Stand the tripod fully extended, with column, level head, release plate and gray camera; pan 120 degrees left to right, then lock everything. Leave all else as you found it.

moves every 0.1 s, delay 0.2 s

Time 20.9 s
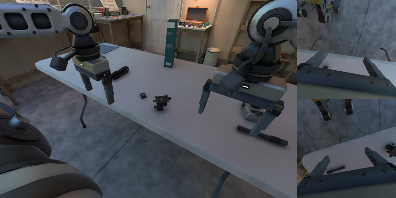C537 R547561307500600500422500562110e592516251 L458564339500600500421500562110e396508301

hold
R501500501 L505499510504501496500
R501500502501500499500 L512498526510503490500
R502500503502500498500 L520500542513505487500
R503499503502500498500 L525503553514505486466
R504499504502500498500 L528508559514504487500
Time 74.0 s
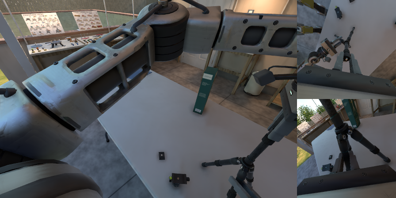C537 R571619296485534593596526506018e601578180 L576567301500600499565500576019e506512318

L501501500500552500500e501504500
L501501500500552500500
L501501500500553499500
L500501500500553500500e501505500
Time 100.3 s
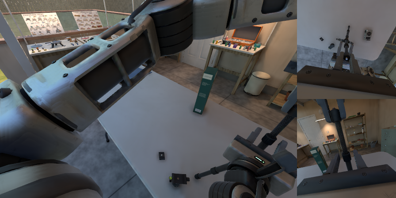C537 R579571303577500563563500423042e574600213 L576548301500600500565500424019e507509315

R491499492 L499502500
R493500494 L499501500
R496500497 L500500500
L500501500500500500521
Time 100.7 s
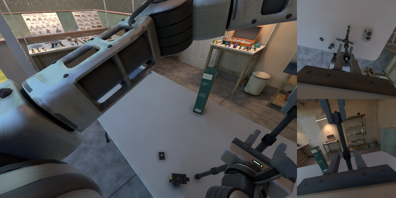C537 R576571301578500563563500422042e572601213 L576549301500600500565500424019e507509315

hold
hold
hold
hold
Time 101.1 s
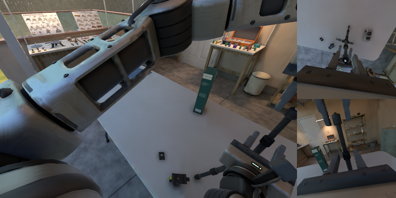C537 R575571300578500563563500422042e572601212 L576549301500600500565500424040e507509315

hold
R497500498 L500488500
R494501495 L499478500
R493503491 L494479496e496487496
R495507489 L487490493501501501500e490490503
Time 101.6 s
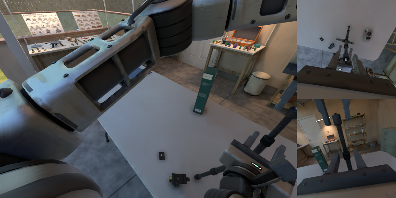C537 R575571300578500563563500422042e571601212 L576548301500600500565500424040e507508315

R500513486501499499500 L475510491503506501500
R505517484502498498500 L465528489505513500500
R508517484503497497500 L461542489507516501500
R510515485504496497500 L462547490507517501522e479514521
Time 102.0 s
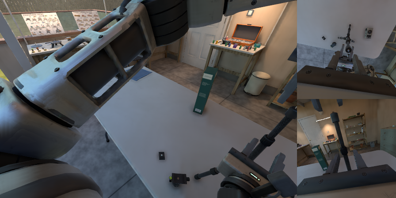C537 R573574295577499564564500423042e572602207 L570544298500600502562502422040e503505317

R511514487504496497500 L464551492507517502500e482516518
R511511488504496497500 L465553495506516502500e486519515
R511509489504496497500 L467555497506515503500e489520513
R512507490504496497500 L469555499506515503500e492521510
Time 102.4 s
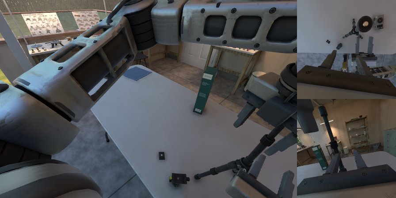C537 R577581289573492567568501426042e579599195 L554563294500599513541512410062e494511327

R513505490503496497500 L472556501505514503500e494523508
R513503491503495497500 L474557503505513502500
R513500493503495497500 L476558506505513502500
R513499493503495497500 L478558508505513503500
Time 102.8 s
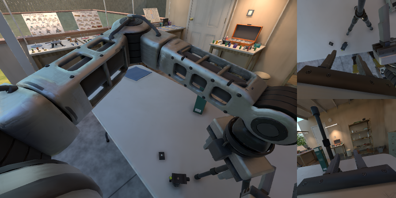C537 R582584284569485571572502431042e586594185 L541587294500598522519521404062e490520332

R513497494504495497500 L481558510505512503500
R511496496504495497500 L485555511504511503500
R508497498503495498500 L490546511503507502500
R505498499502496498500 L494535509
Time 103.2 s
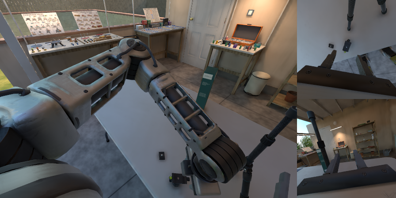C537 R588583281562479576578502437042e592588179 L531613297501596529500529404062e489533333

R502499499 L498519505
L499506502
hold
R500500500
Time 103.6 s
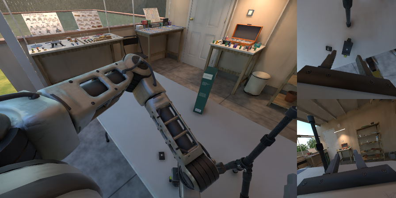C537 R590582280557474578581502442042e595584176 L528628301501595531494531405062e488541333

hold
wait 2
L501510503
L501520505
L500523506499501500500
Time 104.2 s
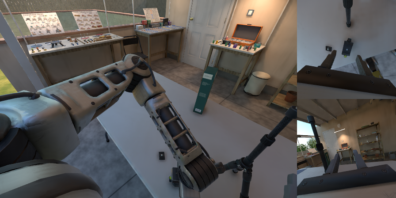C537 R590582280557474578581502441042e595584176 L528629301502595531494531405062e488541333

L500521506499501499500
L500518506
L500515505
L500509503
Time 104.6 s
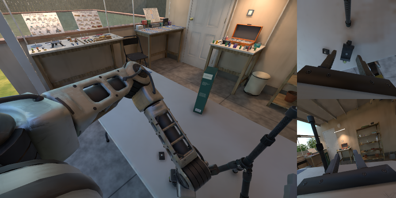C537 R590582280557474578581502441042e595584176 L528638303502595530493530405062e487546333

hold
hold
L500500500500500500464
hold
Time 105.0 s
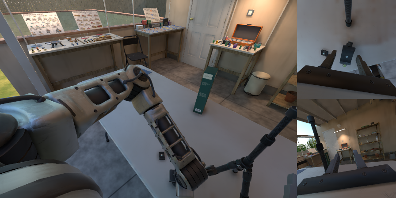C537 R590582280557474578581502441042e595584176 L528641305502595530493530405062e487548332

hold
hold
hold
L500501500497500500500
L500502501493500501500
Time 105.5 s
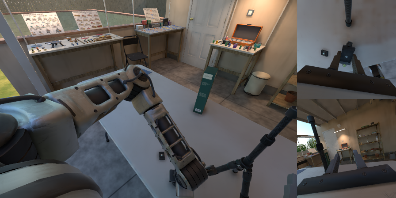C537 R590582280557474578581502441042e595584176 L528641305502595530493530405033e487548332

L501502501490500501500
L500502502488500501500
L500502502487500501500
L500502502488500500500
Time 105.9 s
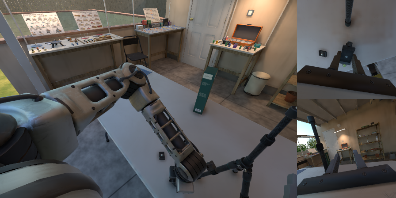C537 R590582280557474578581502441042e595584176 L528641305501598520493520402033e484547334

L500502502489500500500
L500502502490500500500
hold
L500501500498500500500
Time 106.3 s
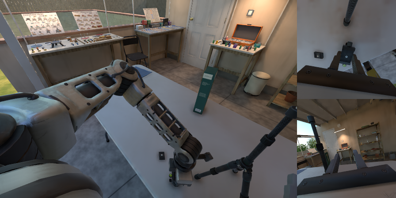C537 R590582280557474578581502441042e595584176 L528641306500600503493503400033e478546336

L500492500
L500482500
L499476500
L495476499e495482503
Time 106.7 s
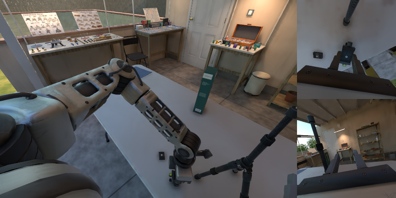C537 R590582280557475578581502441042e595584176 L528639306500600500493500400033e476545337

L485481499
L475487500
L477495501
L486501502
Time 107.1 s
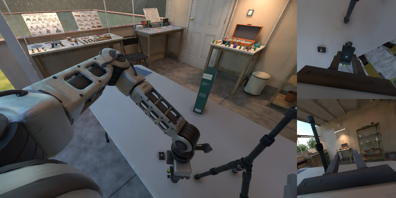C537 R590583280557474578581502441042e595584176 L524630306500600500493500400033e472539339

L494503501
hold
hold
hold
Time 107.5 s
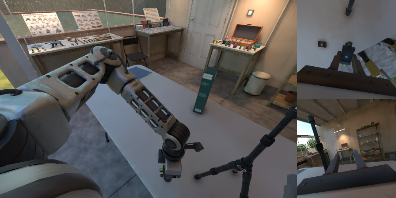C537 R590583280557474578581502441042e595584176 L518630306500600500493500400033e466538340

B501500495
B507500481
B514500464
R502501500 L502500501 B518499454
B516499458
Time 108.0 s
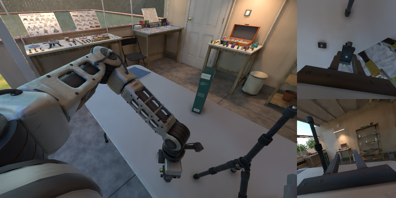C537 R590583280557474578581502441042e595584176 L519630306501600500493500400033e467538340

B510499473
hold
R498499500 L498499500
hold
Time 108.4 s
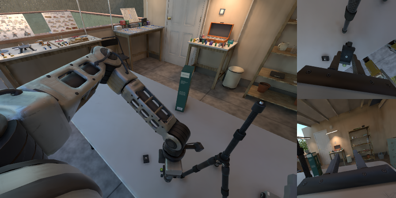C537 R590583280557475578581502442042e594584176 L518630306500600499493499400033e466538339

hold
hold
R499499501501496500500 L500496499497484503500
R497498502502492499500 L500491499495467507500
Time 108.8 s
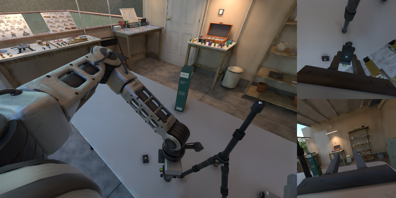C537 R590583280557474578581502441042e595584176 L518630306500600500493500400033e466538340

R496496504502490499500 L502482499495455510500
R494495506502488499500 L504473498495449512500e503491500
R493493507502487499500 L506465499497446513500e504485500
R492492507502487499500 L508461499500446514500e506483499
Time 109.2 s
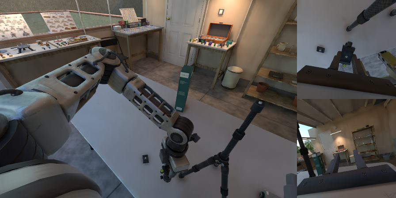C537 R589582281549472583586503449042e597581174 L519626306493599492534495406033e466538340

R491491507502487499500 L509458499502446515500e509480498
R491491508502487499500 L511455499503445516500e510477497
R491490508502487499500 L512452500505445517500e510474496
R491490508501486500500 L513452500507446517500e512471494
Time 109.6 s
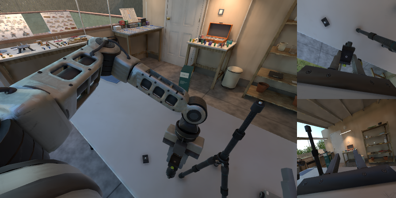C537 R586578284532469590594503467042e601576173 L522610305484597481591508460033e468530339

R490489508501486500500 L514451499509446517500e513469492
R490489508501487499496 L515451499511446517500e512467490
R490489508501487499500 L516451500512446516500e511466488
R490489508501486499500 L517451500513445515500e510465485
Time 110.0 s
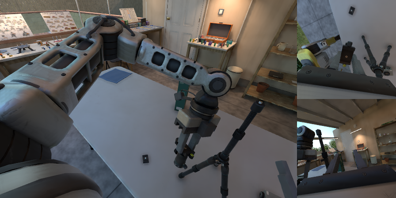C537 R581574288513467593599503487042e604571174 L527589305478594475586531540033e473518337

R490489507500486499500 L518452500514445514500e510464482
R490489507500487500500 L518453500514446514500e511464479
R490488507500487500500 L519454500514446512500e511464476
R489488508500487499500 L520455500515445511500e510466474
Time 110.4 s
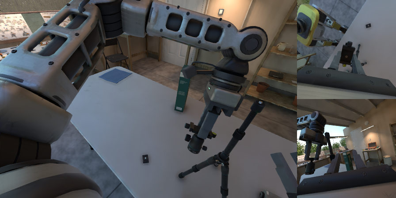C537 R577569291494466594600501507038e607567176 L535568305477594474521530593033e477503331

R490489507500487499500 L520457501516445509500e509475478
R490489507500487500500 L520459501515445507500e509481481
R490489507499487500500 L520462500515445505500e508483481
R490489506499487499500 L521465501515445504500e509485481
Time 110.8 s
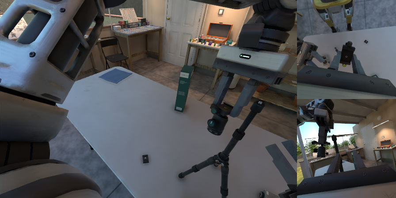C537 R573564294476466591597501526038e610564179 L543548305481596479442507581033e482489320

R490490505499487499500 L521468500514445501500e508486481
R490490506499488499500 L520472501513446498500e506488483
R491491506499489499500 L518478501511449496500e504489484
R492492506499490500500 L516485501509456495500e503493489
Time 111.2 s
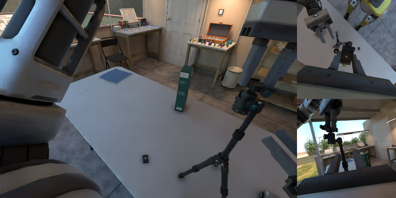C537 R568560297458467585590500544038e613559185 L552533306490599488401491513033e486482312

R493493506499494500500 L513495501506471496500e504498495
R494494507 L510502500503485498500
R496496504 L505503500
hold
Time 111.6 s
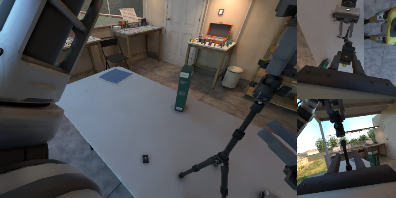C537 R565556300447469579583500556038e615555190 L559526306500600499412500452033e487479307

R500500500 L500500500
hold
hold
hold
hold
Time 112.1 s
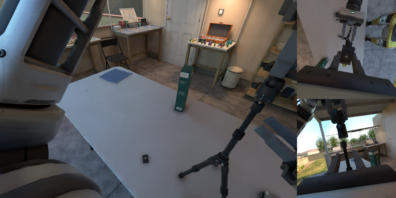C537 R564555301447469579583500556038e615555191 L560527306501600500415500448033e488480307

R501500500
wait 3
R495499505500497499500 L498502499
R491497509499494499500 L497503498
R489495511499494499500 L497503498
R489495511499495499500 L499503499
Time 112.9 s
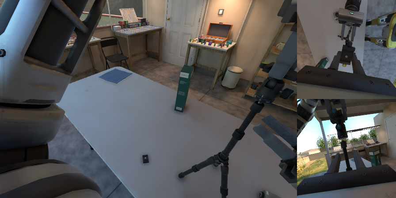C537 R563555302444469577581500558038e615555193 L560528306500600500415500448033e488480307

R490496510 L500504499
R492497509 L500503500
R496498506 L499502500
R499499502500500500471
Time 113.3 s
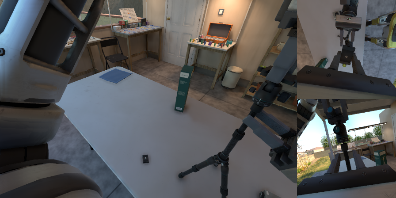C537 R558553307439471574577500563038e616553199 L560529305501600500415500448033e487480308

R500500500
L500502500500500500500
hold
L500502500500503500500
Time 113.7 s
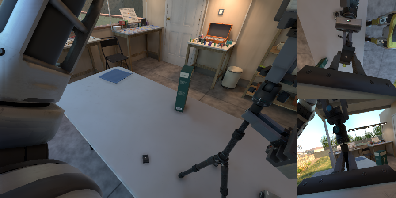C537 R557553308439471574577499563012e616553201 L559529305501600500415501448033e487480308

L500502500500521500500
L500502500500540500500e502508509
L500502500500550501500
L500502500500552501500
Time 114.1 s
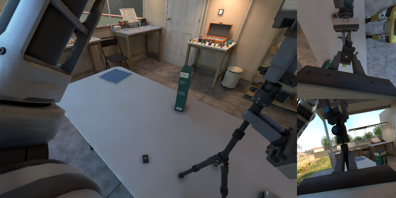C537 R558553308439471574577500563012e616553201 L560529305502600500406502466033e487480309

L500502500499552501500e503511510
L500502500499552500500
L500502500500552500500
L500502500500552501500e504510506
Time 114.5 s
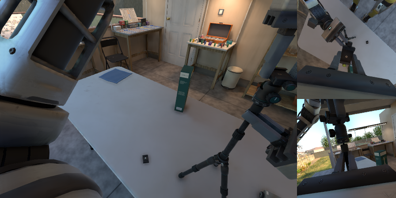C537 R558553308439471574577500563012e616554201 L560530305501600499408501540033e488485313

L500502500500552501500
L500502500500552500500
L500502500500552500500e503510506
L500502500500552501500
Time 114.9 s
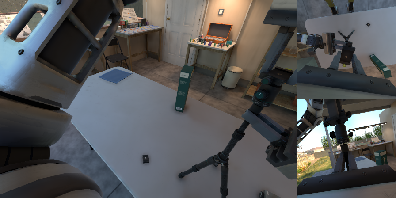C537 R558553308439471574577500563012e616554201 L560529305500600499462501592033e490489316

L500502500500552501500
L500502500500552501500e503508504
L500502500500552500500
L500502500500552500500
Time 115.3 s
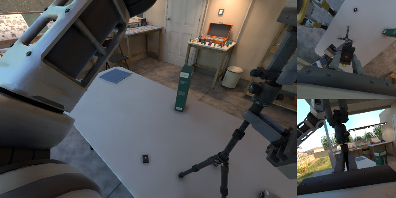C537 R558553308439471574577500563012e616554201 L560529305500600500536500593033e491493318

L500502500500552500500e502506503
L500502500500552501500e500499499
L500502500500552501500
L500502500500552500500e500500500
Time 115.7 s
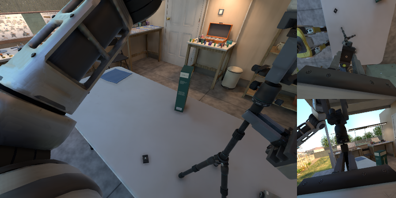C537 R558553308439471574577500563012e616553201 L560529305500600500591500542033e492496320

L500502500500551500500e498498500
L500502500500551500500
L500502500500552501500e500501501
L500502500500552501500e499498499
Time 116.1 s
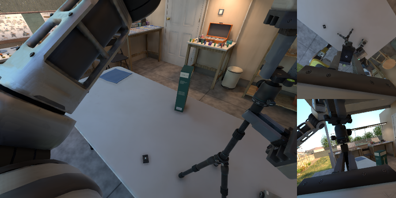C537 R558553308439471574577500563012e616554201 L560529305500600501595500468033e492496320

L500502500500551500500
L500502500500550500500e501507504
L500502500500547500500
L500502500500541500500
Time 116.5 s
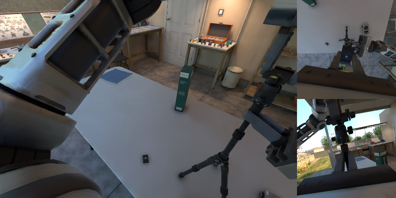C537 R558553308439471574577500563012e616554201 L560529305501600501547501412033e492496320

L500502500500525501500
L500502500499510501500
hold
L500502500500500500500
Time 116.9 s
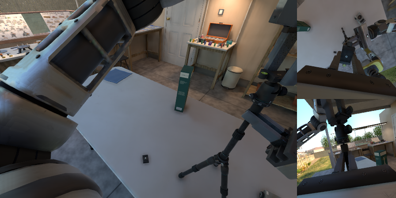C537 R558553308439471574577500563012e616554201 L560530305501600501501501400033e493499321

hold
hold
L500502500500500500540
L500502500500500500540
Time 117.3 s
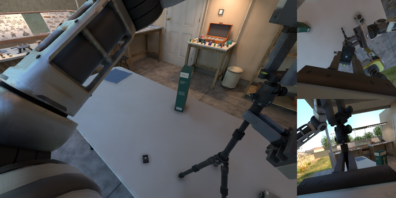C537 R558553308439471574577500563012e616554201 L560530305501600501500501400033e493499321

L500502500499500501540
L500501500499500500538
L501500500500500500500
L500500500
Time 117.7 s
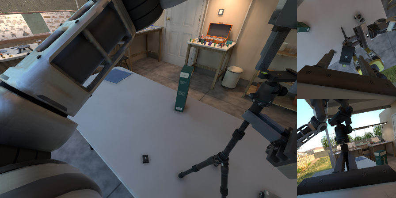C537 R558553308439471574577500563012e616553201 L559530305501600500500500400090e493500322

L500500500500488500500e498495498
L500500500500466500500
L500500501500451500500e497491496
L501500500500447500500
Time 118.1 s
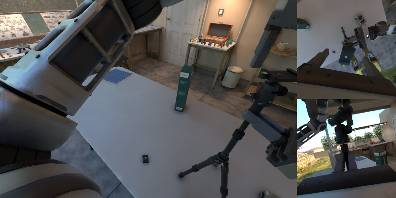C537 R558552308439471574577500563012e616553201 L560530305501600501514500401105e493499321

L501500500500446500500e497491496
L500500500499445500500
L500500501499446500500e496490495
L500500501500446500500
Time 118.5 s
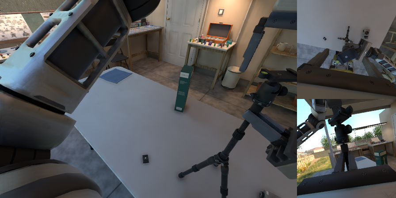C537 R558553308440471574577500563012e616554201 L560530305500600501580500440105e492495320

L500499500500446500500
L500499500499446500500e496490495
L500500500499446500500
L500500500500446500500e496489493
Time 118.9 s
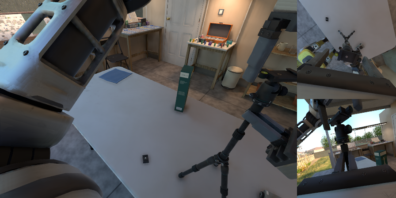C537 R558553308440471574577500563012e616553201 L559530305500600500599500517105e491492318

L500500500500446500500
L500499500500446500500e497490491
L500500500500449500500
L500500500500454500500e498491492
